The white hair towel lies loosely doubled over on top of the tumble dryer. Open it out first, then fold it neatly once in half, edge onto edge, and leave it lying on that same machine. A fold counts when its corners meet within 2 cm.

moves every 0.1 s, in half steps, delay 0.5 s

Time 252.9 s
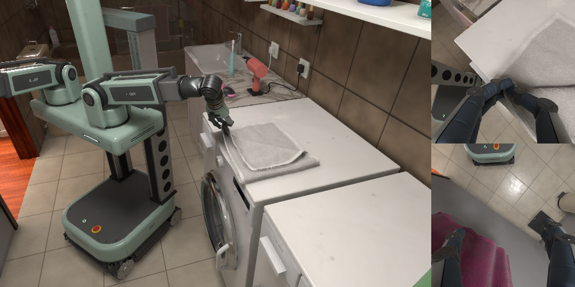C534 R291639405500600500583500444126t500425646i512574647m488574647e296583429 L509641499516586549586512450000t500512643i512507643m488499647e477594480

L490528516496494501500
L490528513496494501500
L490526510497496502500
L493520508
L497514505498498501500
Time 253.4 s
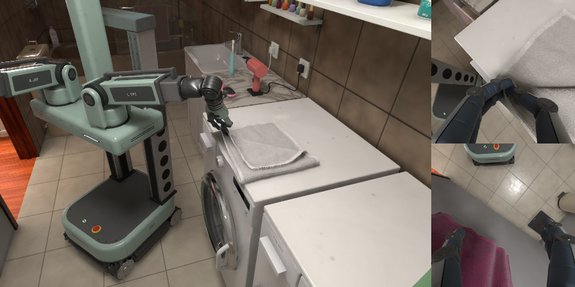C534 R291639405500600500583500444126t500425646i512574647m488574647e296583429 L508644501514587548587512452000t500512643i512507643m488499647e477596482

hold
L498502501
hold
hold
hold
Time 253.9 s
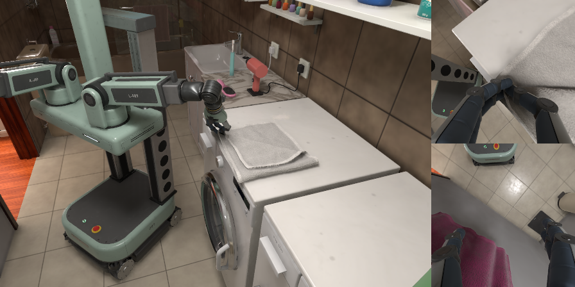C534 R291639405500600500583500444126t500425646i512574647m488574647e296583429 L506650503512588546588512455000t500512643i512507643m488499647e476600485

Lt500494497i500501499m500509495
Lt500502500i500488502m500496498
Lt500511502i500479503m500481500
Lt500515503i500473503m500477500
Lt500515503i500475503m500477501
Lt500508501m500487500
Lm500495500
Lt500501500i500496500
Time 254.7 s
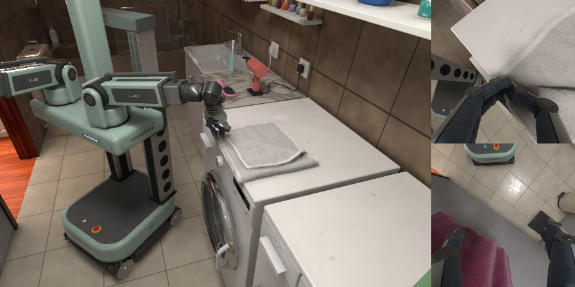C534 R291639405500600500583500444126t500425646i512574647m488574647e296583429 L506651503511588546588512455000t500514643i512499644m488494646e476601485

hold
hold
L497490500t500503500i500498500m500498500
L497480500i500498500
L499464498
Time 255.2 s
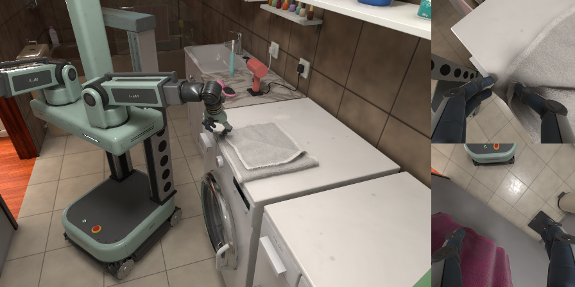C534 R291639405500600500583500444126t500425646i512574647m488574647e296583429 L506651503511588546588512455036t500527645i512474647m488474646e476601485

L502452496t500501500i500501500m500501500
L505442486500504500500t500492499i500506499m500506499
L510436474500508497500t500496500i500502500m500503500
L517432454500512497500t500489497i500509498m500508498
L526432436502516496500t500501500i500499500m500499500
L532434421502520496500t500502501
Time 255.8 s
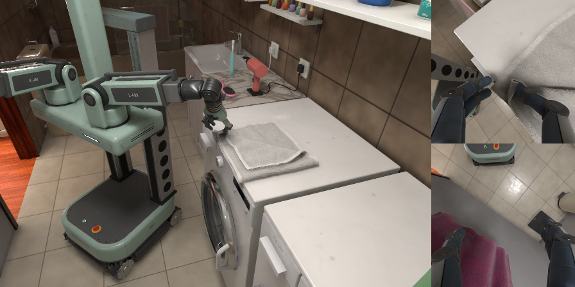C534 R291639405500600500583500444126t500425646i512574647m488574647e296583429 L506647503511588546588512455041t500530645i512473647m488472647e476599485

L535438412503522495500m500497501
L535444412502524493500t500502501
L533450419502522493500
L526460436501518494500
L519470452500512497500
